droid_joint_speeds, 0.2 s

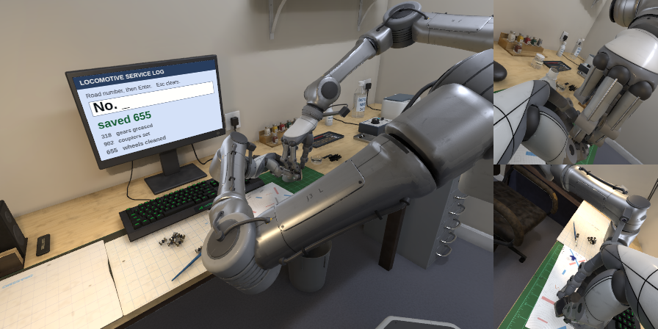R joints 100 29 -108 92 -58 22 155, 509 141 136, 0 0 -100, 7 100 0, 14, tips 16 37 135, 27 64 135, 8 70 135, -11 46 60. L joints 28 49 -26 101 119 -68 7, 515 146 109, -64 -64 -42, -71 71 1, 19, tips 16 -32 134, 26 -66 136, 8 -68 136, -11 -47 60. Torso joints 675. Camera -21 658 505, 76 -48 -44, -56 -83 -8

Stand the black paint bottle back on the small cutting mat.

[-0.01, 0.00, 0.00, 0.00, 0.00, 0.00, -0.01, 0.99, 0.000, 0.000, 0.000, 0.000, 0.000, 0.000, 0.000, 0.000, 0.000, 0.000, 0.000, 0.000, -0.19, 0.09, 0.05, 0.26, -0.16, 0.38, 0.24, 0.96, 0.000, 0.000, 0.000, 0.000, 0.000, 0.000, 0.000, 0.000, 0.000, 0.000, 0.000, 0.000, 0.000]
